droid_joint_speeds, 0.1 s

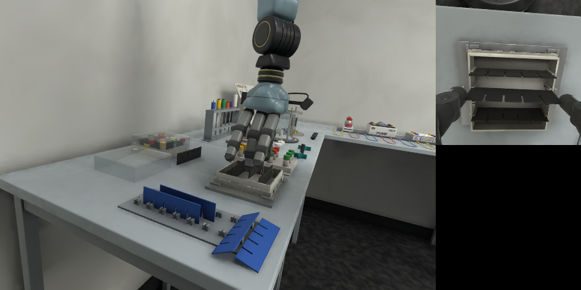R joints 6 63 9 125 33 -8 -126, 502 40 79, -2 7 -100, -1 100 7, 120, tips 0 -66 180, 30 124 157, 0 77 178, -30 125 156. Torso joints 786. Camera 352 608 235, 41 -88 -23, -89 -44 9

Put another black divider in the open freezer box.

[-0.25, 0.02, -0.14, -0.02, 0.13, -0.04, 0.06, 0.31, 0.000, 0.000, 0.000, 0.000, 0.000, 0.000, 0.000, 0.000, 0.000, 0.000, 0.000, 0.000, 0.000]
